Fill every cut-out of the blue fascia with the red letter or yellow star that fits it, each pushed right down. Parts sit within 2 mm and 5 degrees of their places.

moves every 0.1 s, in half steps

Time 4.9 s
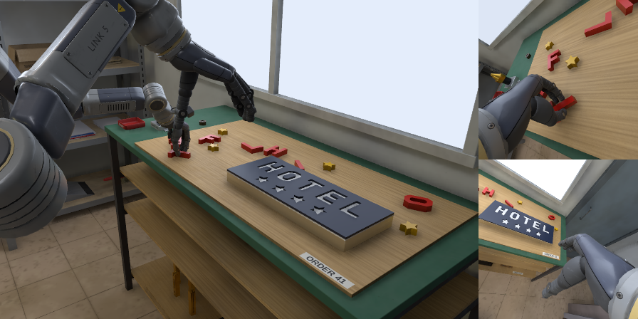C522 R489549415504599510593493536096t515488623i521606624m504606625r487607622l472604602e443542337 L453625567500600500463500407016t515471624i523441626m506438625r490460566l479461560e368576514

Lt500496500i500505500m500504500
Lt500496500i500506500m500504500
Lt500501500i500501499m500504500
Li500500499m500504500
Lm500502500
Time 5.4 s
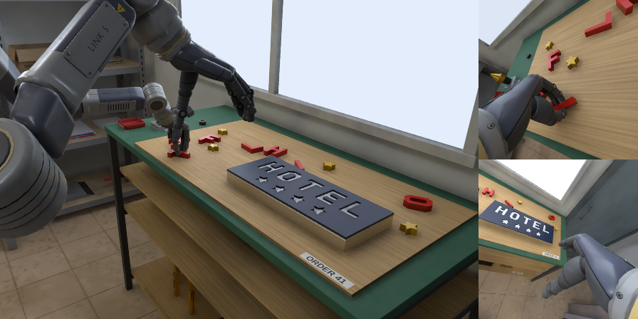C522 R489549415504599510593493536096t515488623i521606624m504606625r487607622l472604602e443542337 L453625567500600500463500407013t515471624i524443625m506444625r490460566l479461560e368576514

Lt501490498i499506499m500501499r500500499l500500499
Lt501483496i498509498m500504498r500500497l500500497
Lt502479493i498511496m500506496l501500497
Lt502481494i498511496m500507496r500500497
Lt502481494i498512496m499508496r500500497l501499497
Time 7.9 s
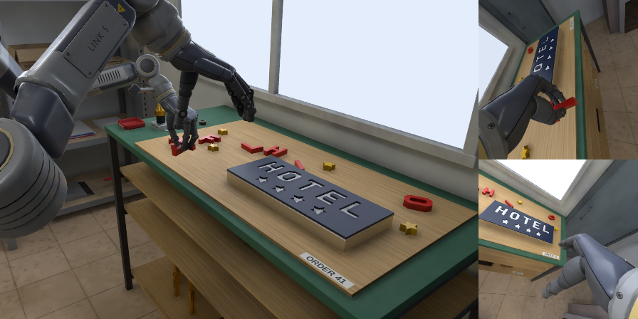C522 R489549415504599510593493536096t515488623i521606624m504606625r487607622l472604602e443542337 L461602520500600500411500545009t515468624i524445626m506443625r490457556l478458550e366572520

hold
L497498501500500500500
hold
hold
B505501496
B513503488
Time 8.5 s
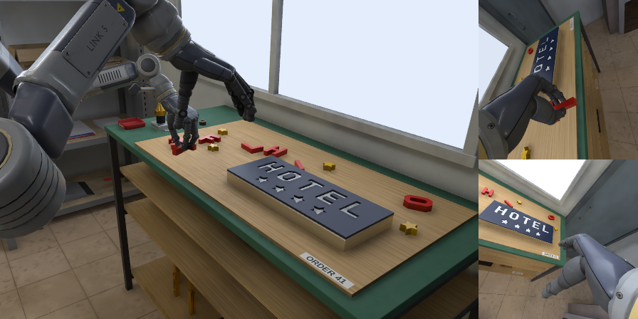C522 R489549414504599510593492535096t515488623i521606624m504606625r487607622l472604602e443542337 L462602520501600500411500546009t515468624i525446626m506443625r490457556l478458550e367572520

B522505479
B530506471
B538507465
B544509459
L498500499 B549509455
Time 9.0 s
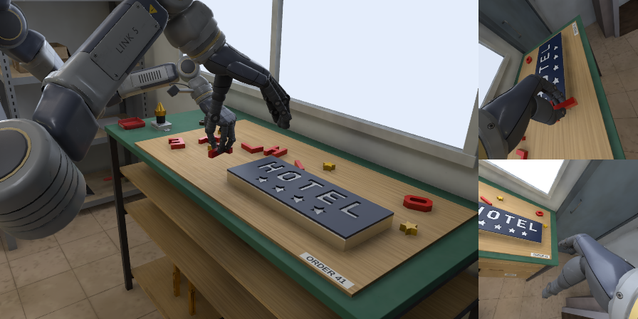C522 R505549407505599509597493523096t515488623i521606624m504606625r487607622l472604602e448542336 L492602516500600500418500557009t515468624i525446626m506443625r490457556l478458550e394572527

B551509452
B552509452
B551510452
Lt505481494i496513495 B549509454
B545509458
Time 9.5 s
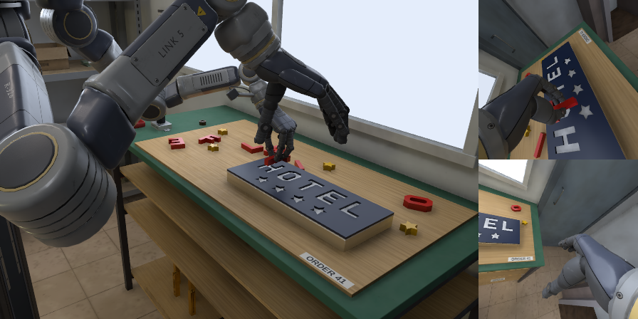C522 R523549395507599508600493507096t515488623i521606624m504606625r487607622l472604602e455542333 L528603504500600500428500569009t515468624i524446626m506443625r490457556l478458550e437572531

B540508463
B533507469
B525505476
B517503484
B508501493
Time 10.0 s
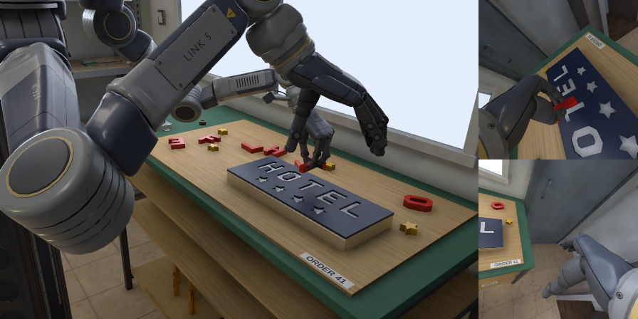C522 R534549385507599507600493496096t515488623i521606624m504606625r487607622l472604602e460542331 L550602492500600500436500577009t516468624i523445626m506444625r490457556l478458550e462573530

Li498513494m499505498
hold
hold
hold
hold
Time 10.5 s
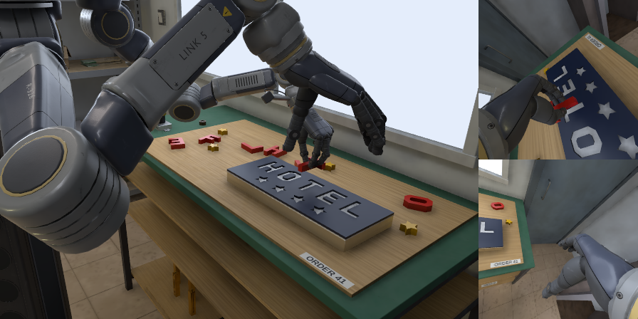C522 R533549385508599507600493496096t515488623i521606624m504606625r487607622l472604602e460542331 L549602493500600500436500577009t516468624i525445626m506444625r490457556l478458550e463572530

hold
hold
hold
hold
L499506502
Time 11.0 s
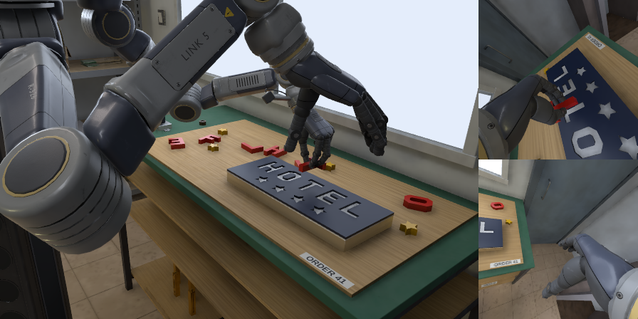C522 R534549385508599507600493496096t515488623i521606624m504606625r487607622l472604602e460542331 L550602493500600500436500577009t516468624i525445626m506444625r490457556l478458550e463572530

L501516503
L499536502
L497552501
L497546501
L497528501t503481494i496514494
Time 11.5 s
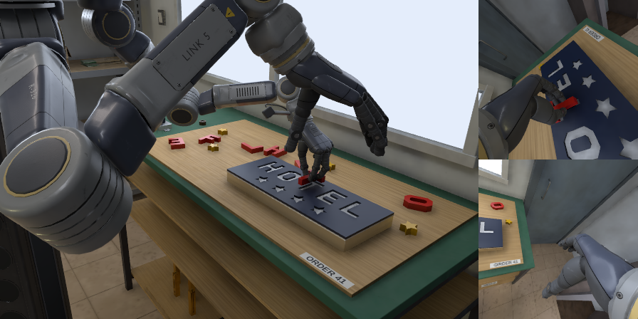C522 R534549385508599507600493496096t515488623i521606624m504606625r487607622l472604602e460542331 L550612493500600500436500577009t516468624i525445626m506444625r490457556l478458550e461575528

L497512501
hold
hold
L499498497498498499500
L500498496497498498500
L499500497497498498500
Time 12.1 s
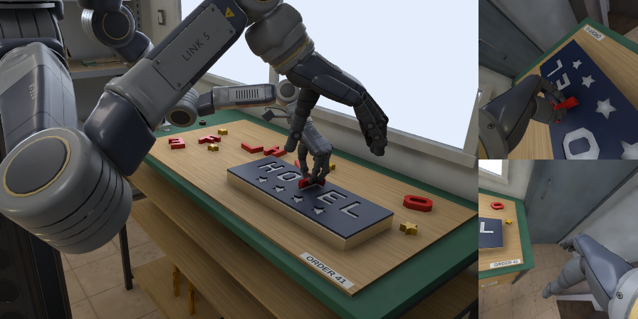C522 R534549385508599507600493496096t515488623i521606624m504606625r487607622l472604602e460542331 L551614492501600499435501576009t515468624i524446626m506444625r490457556l478458550e460576527

L497502498
L496506500
L497508501
hold
hold
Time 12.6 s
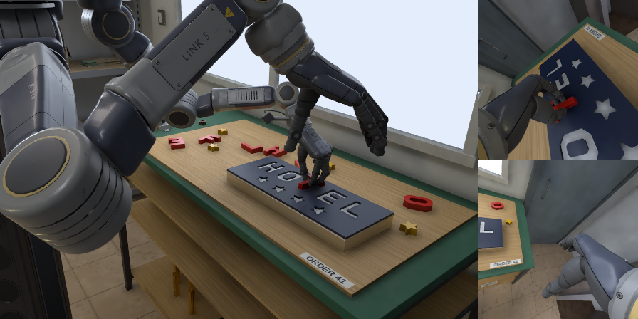C522 R534549385508599507600493496096t515488623i521606624m504606625r487607622l472604602e460542331 L550615492501600498435502576009t515468624i524446626m506444625r490457556l478458550e460576527

hold
L497502501
L497508501
hold
hold
Lt502486496i497511496m500504498
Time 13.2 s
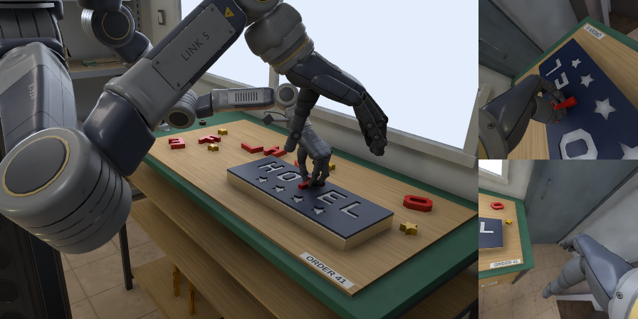C522 R534549385508599507600493496096t515488623i521606624m504606625r487607622l472604602e460542331 L550616492501600498435502576009t515469624i524446626m506444625r490457556l478458550e460576526

L499498502t501495499i499504499m500501500
Lt500501500i500499500m500499500
Lt500502500i500498500m500498500
L497496501t500503500i500497500m500497500
L497494501t500504500i500496500m500496500
L498488499t500510500i500485500m500487500r500502504l500501503
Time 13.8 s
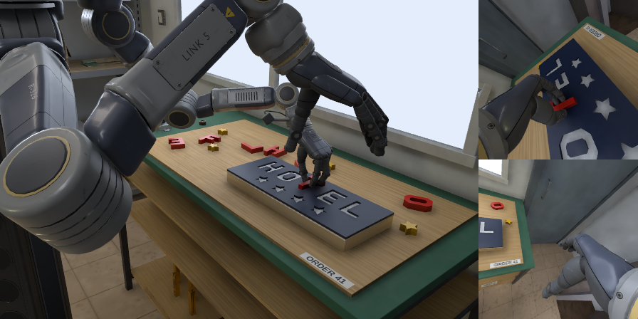C522 R534549385508599507600493496096t515488623i521606624m504606625r487607622l472604602e460542331 L550616492501600498435502576016t515472625i525442626m506440625r490457556l478458550e460576526

L497482501t500510500i500483500m500486500
L494478506500498500500t500506500r500502507l501502506
L489474517500494500500r500500504l500501503
L481458542500486500500i499499500r500500504
L468444567499478502500l500500502
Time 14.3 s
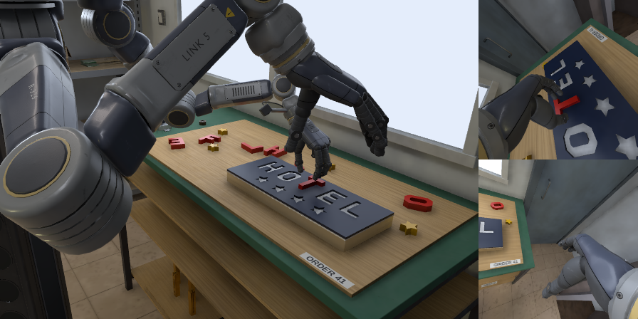C522 R534549385508599507600493496096t515488623i521606624m504606625r487607622l472604602e460542331 L549610495501600499432502574040t515481625i525425626m506426625r490459563l478460556e458577528

L456454593499468502500r500500502e455510526
L448474609501462503500r500500502
L446490617501460503500l501500502
L446496617500460500500r500501501
L446500617502460501500
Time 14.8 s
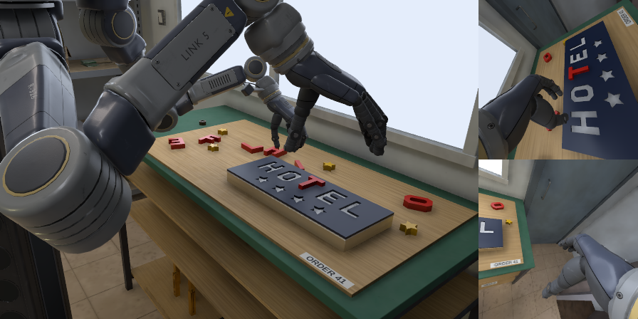C522 R534549385508599507600493496096t515488623i521606624m504606625r487607622l472604602e460542331 L535602525501600498410502545040t515481625i524426626m506426625r490459566l479461559e442582531

L447498615501460503500
L447498615501460503500
L446500617502460501500e466504505
L445500619502460501500
L444498616502460501500
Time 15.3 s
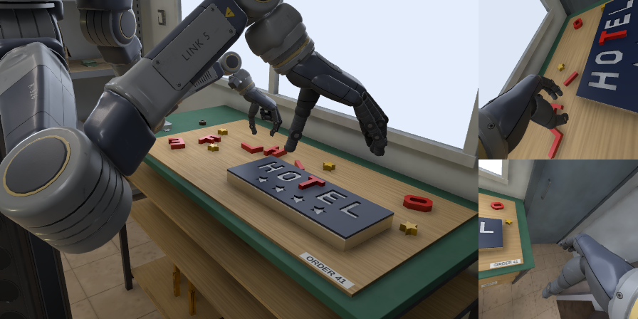C522 R534549385508599507600493496096t515488623i521606624m504606625r487607622l472604602e460542331 L520602557500600499400501508040t515481625i524426626m506426625r490460566l479461559e432584531

L444498616502460501500
L446498617500460500500
L446498617500460500500
L446498617502460501500
L447500615502460501500e490482531
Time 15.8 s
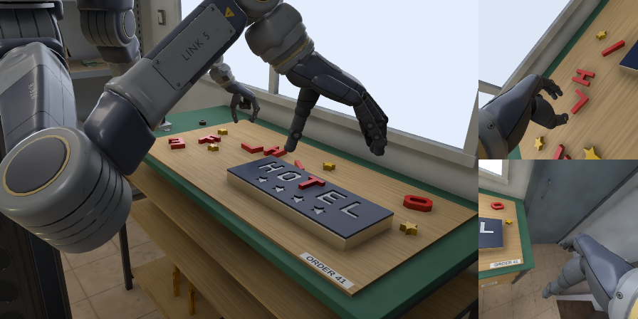C522 R534549385508599507600493496096t515488623i521606624m504606625r487607622l472604602e460542331 L505602589500600499405500470040t515481625i524426626m506426625r490460566l479461559e429582535

L447498615502460501500
L446500613502460501500
L448508606502462501500
L456530590502468501500
L466550573502474501500
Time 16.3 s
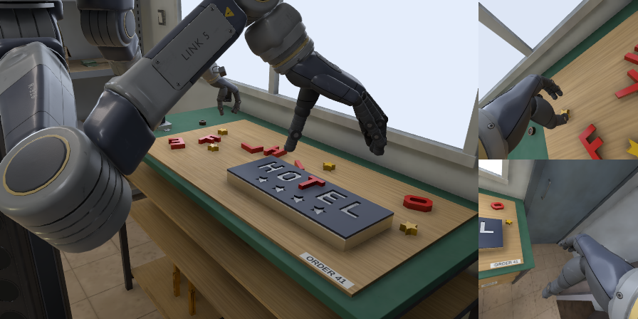C522 R534549385508599507600493496096t515488623i521606624m504606625r487607622l472604602e460542331 L492604616500600499420499441040t515481625i524426626m506426625r490460566l479461559e428576544

L477562549503482499500
L485562528503490499500
L494548510502494501500
L499524502
L499508497
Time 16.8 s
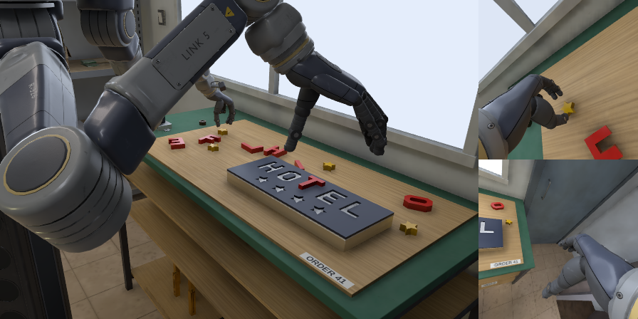C522 R534549385508599507600493496096t515488623i521606624m504606625r487607622l472604602e460542331 L488618626499600500428499431040t515481625i524426626m506426625r490460566l479461559e429576544

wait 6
L499498497
hold
hold
hold
L497508498499500497500t500494500i500507500m500505500
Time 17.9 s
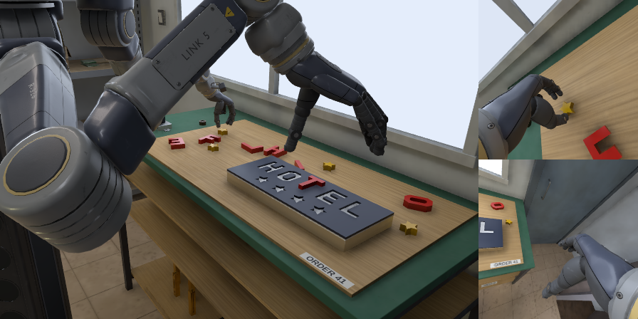C522 R534549385508599507600493496096t515488623i521606624m504606625r487607622l472604602e460542331 L488619626499600500428499431040t515481625i524426626m506426625r490460566l479461559e429576543

L497516498
L497524498t500494500i500507500m500505500
L498524499t500494500i500507500m500505500
L499518497t500495500i500507500m501505500
L498508499t500495500i500508500m501505500
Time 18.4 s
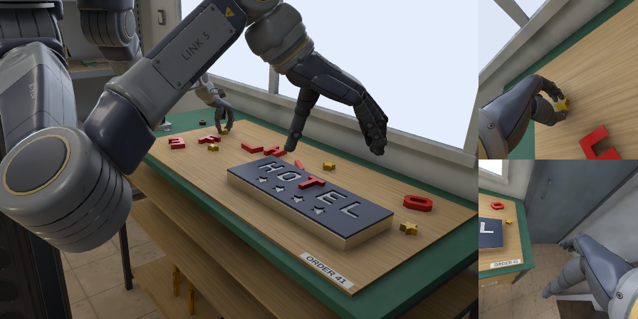C522 R534549385508599507600493496096t515488623i521606624m504606625r487607622l472604602e460542331 L488625626500600500428500431022t515472625i524437626m506434626r490460566l479461559e429577542

L498502499501502498500t500499500i500508500m500505500
Li500508499m500506500
L497500498500500500500i500510498m500506499
Li499504498m500506499
Li499502499m500506499
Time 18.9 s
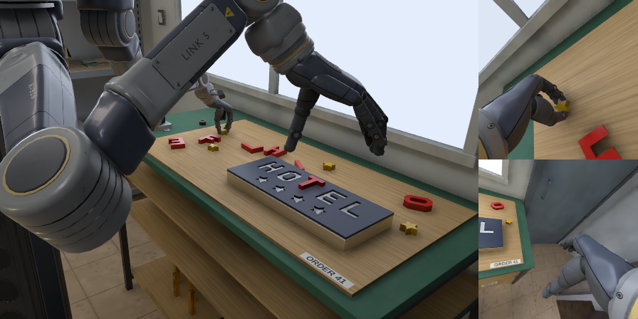C522 R534549385508599507600493496096t515488623i521606624m504606625r487607622l472604602e460542331 L488625626501600500427500431018t515475625i525444626m507440626r490460566l479461559e429577542

L498498499m500506500
Lm500506499
Lm500507499
Lt501490498i499504499m500504498
Lt501483496i498507498m499507497r500500498l500500499
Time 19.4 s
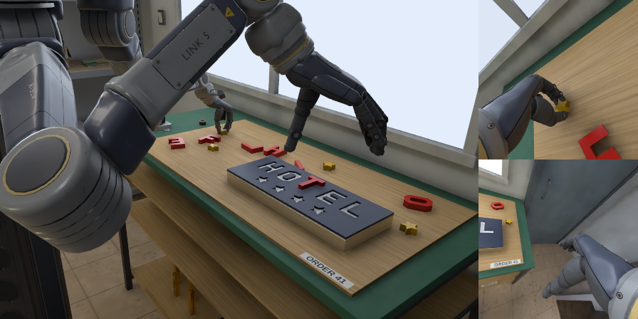C522 R534549385508599507600493496096t515488623i521606624m504606625r487607622l472604602e460542331 L488625626500600500427500431017t515476626i524443626m507444627r490460566l479461559e429577542

Lt502476493i497510496m499510494r500500497l500500497
Lt502475493i497511496
Lt501481495i498509497m500509496r500500497l501500497
L498490499t501483496m500508496r500500497
L499478497l501499498
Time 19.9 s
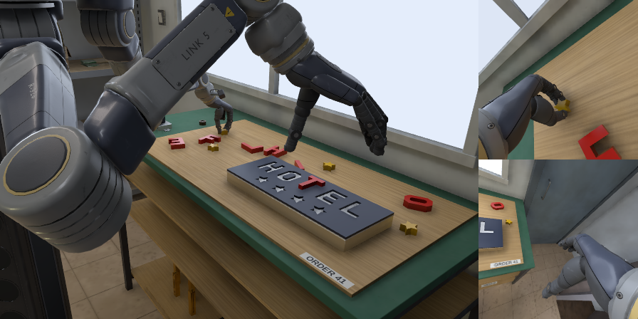C522 R534549385508599507600493496096t515488623i521606624m504606625r487607622l472604602e460542331 L488624626500600500427500431015t515473625i525443626m507443626r490460562l479460555e429577542

L501454487500504500500r500500497l500500498e491498504
L505432473500508500500
L513418445500514500500r500499497l500500498
L521420417500522500500t501481494i497510496m499509495l500499498
L527438397500528500500t501479494m499510495
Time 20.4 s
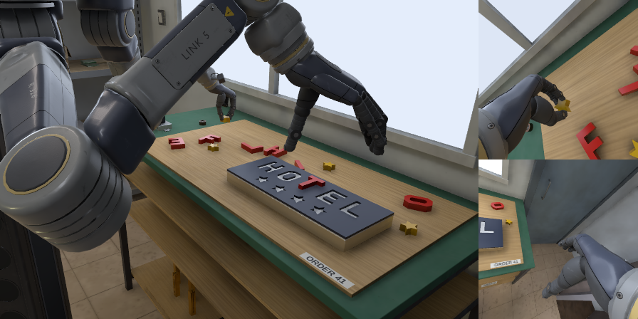C522 R534549385508599507600493496096t515488623i521606624m504606625r487607622l472604602e460542331 L491607615500600501420501439015t515473625i524444626m507443626r491459558l479460552e427579540

L531460385500532500500t502477493i497511495m499511494r499499499l500499499
L535482380497534501500r499499499l500499499
L533496379497534501500e494522461
L533500379498534499500m499511495r500499499e494520461
L534500382500534500500e497518463
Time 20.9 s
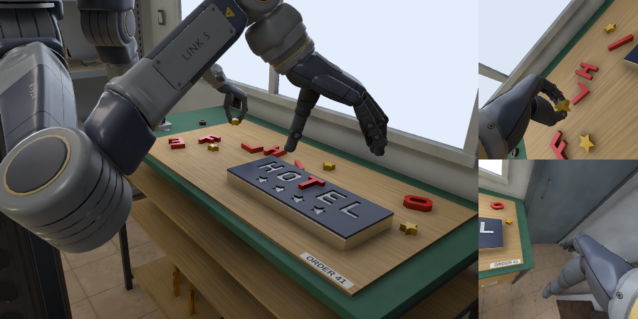C522 R534549385508599507600493496096t515488623i521606624m504606625r487607622l472604602e460542331 L500602586500600500407501463015t515473625i524444626m506443626r490458557l478458551e426586529

L535500380500534500500
L532500381498534499500t502480495i498510497m500509496r500499499
L532500381497534501500t501482495i498509497m500508496
L534500382499532502500
L533500384500532500500t501483496
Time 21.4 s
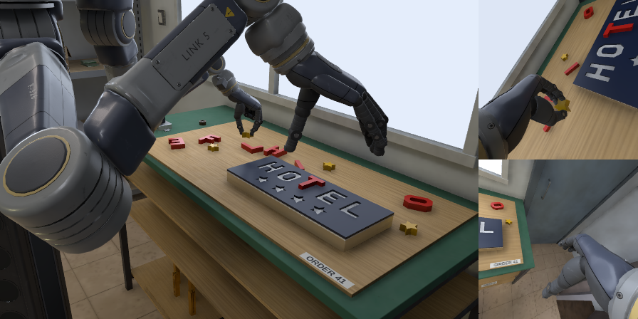C522 R534549385508599507600493496096t515488623i521606624m504606625r487607622l472604602e460542331 L511602551500600501400500497015t515473625i524443626m506443626r490457556l478458551e427589520

L533498384498534499500
L532498381498534499500e510498499
L533500384500532500500
L533500384500532500500
L533498384498532499500
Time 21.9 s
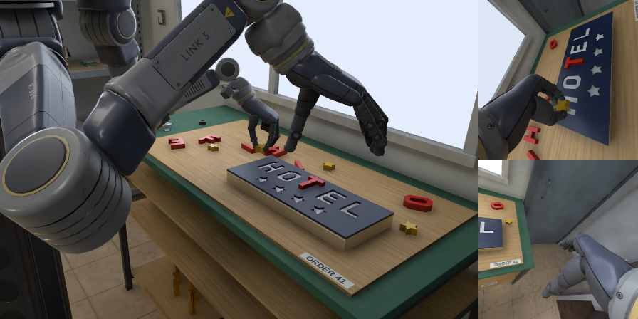C522 R534549385508599507600493496096t515488623i521606624m504606625r487607622l472604602e460542331 L521602519500600501404500528015t515473625i524443626m506443626r490457556l478458551e430589519

L530500387498532499500
L529500393498530499500t502482495
L525498407500526500500
L519500425500522500500t502480494i497510496m500509496
L513506449498514499500t502478493i497511495m499510495e524490510
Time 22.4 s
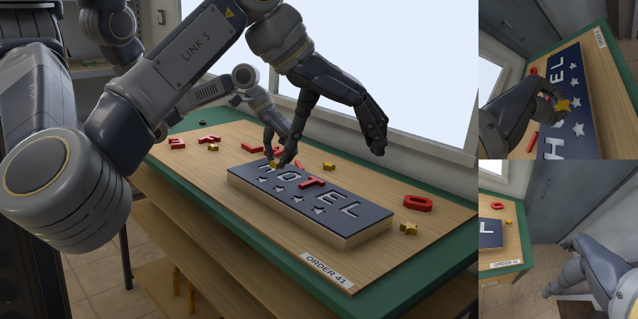C522 R534549385508599507600493496096t515488623i521606624m504606625r487607622l472604602e460542331 L528602493500600501414499551015t515473625i524443626m506443626r490457556l478458551e441586522

L506518471498508499500t501480494i498511496
L502538489498504499500t501484496i498510497m500508496
L498554496
L497546501
L497528501
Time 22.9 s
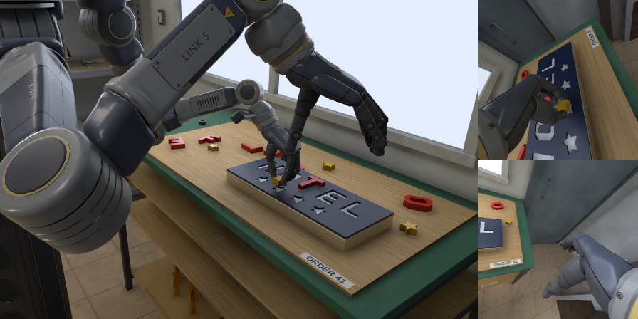C522 R534549385508599507600493496096t515488623i521606624m504606625r487607622l472604602e460542331 L530612487500600500417500556015t515473625i525444626m507443626r490457556l478458551e439587520

L499512502
hold
hold
hold
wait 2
L498500503
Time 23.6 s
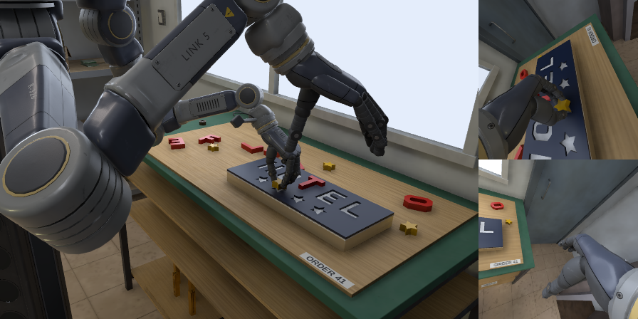C522 R534549385508599507600493496096t515488623i521606624m504606625r487607622l472604602e460542331 L530614487500600500417500556015t515473625i525444626m507443626r490457556l478458551e438588519

hold
hold
L497498501
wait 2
L497502501501498498500
L496504500501496498500
L496506500
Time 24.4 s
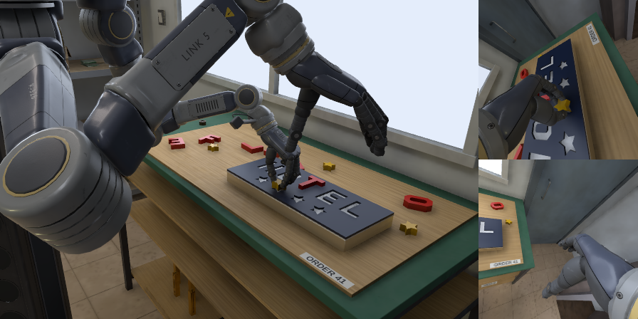C522 R534549385508599507600493496096t515488623i521606624m504606625r487607622l472604602e460542331 L530615488501600500416500555015t515473625i525444626m507443626r490457556l478458551e437588518

L497508501t502483495
hold
hold
hold
L497504501
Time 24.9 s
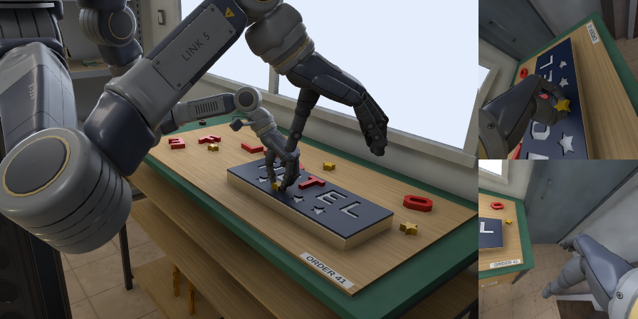C522 R534549385508599507600493496096t515488623i521606624m504606625r487607622l472604602e460542331 L530616488501600501416500554015t515473625i525444626m507443626r490457556l478458551e437588518

L497508501
hold
Lt502482496i497510496
Lt502480494i497511495m499509496
Lt503478494i497512495m499510496
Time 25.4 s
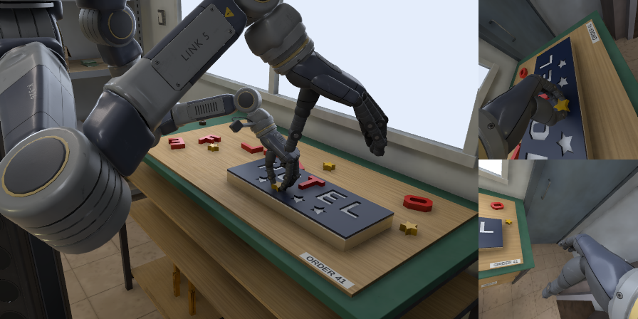C522 R534549385508599507600493496096t515488623i521606624m504606625r487607622l472604602e460542331 L530617488501600501416500554014t515473625i525444626m506443626r490457556l478458551e436589517

Lt502483496i497509497m499508497
Lt501494499i499503499m500503499
L497500501t500501500i500499500m501499500
Lt500502500i500498500m501498500
Lt500503500i500497500m500496500
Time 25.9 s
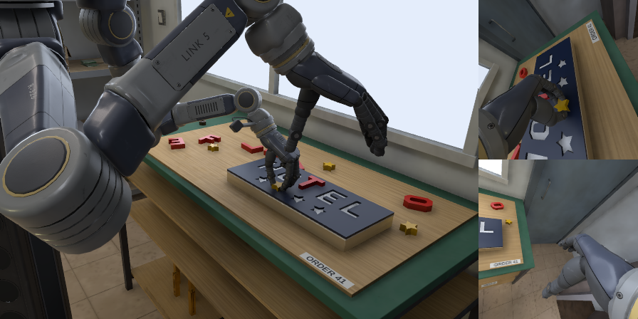C522 R534549385508599507600493496096t515488623i521606624m504606625r487607622l472604602e460542331 L530616488501600501416500554018t515474625i525442626m507442626r490457556l478458551e436589517

L497498501t500504500i500496500m500495500
L499496502t500511499i501483499m500484499r500502504l500501504
L499488502t501518499i499477498m500477498r500501503l500501503
L497482501t500522499i499475499m500474498r500502507l501502506
L496478507t500523500i499476500m500475500r500501504l500501503
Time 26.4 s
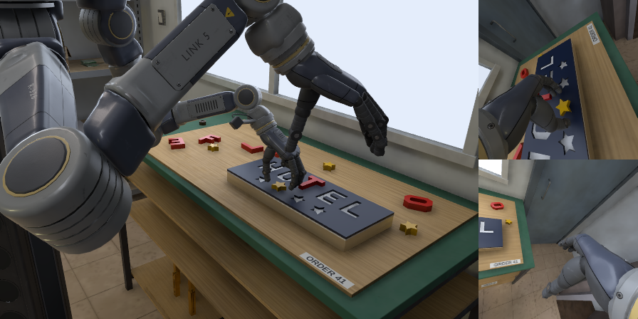C522 R534549385508599507600493496096t515488623i521606624m504606625r487607622l472604602e460542331 L530615488501600501416500554059t515492624i524418625m506418625r490459560l478460555e437588518

L491474518498502499500t500516500i499483501m500483501l500500503
L481458545500508500500t500506500r500500502l500500502
L470448571500512500500i500497500m500497500r500500502
L460458598500514500500r500500502
L451476613500518500500r500500502l501500501e480492532
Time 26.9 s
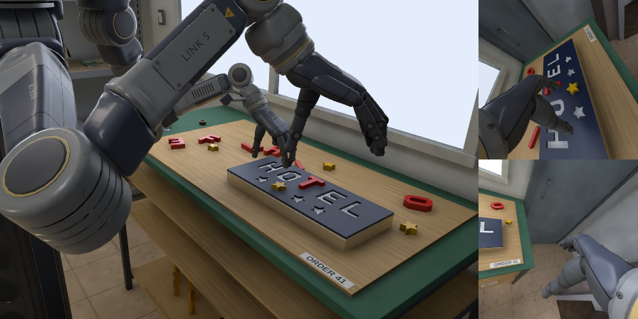C522 R534549385508599507600493496096t515488623i521606624m504606625r487607622l472604602e460542331 L522604505501600500421501562090t515506625i524401626m507401626r490460564l478461558e435587522

L444490620499520502500
L441498621501520503500
L439500617502520501500
L436500613502520501500
L431502608499520502500
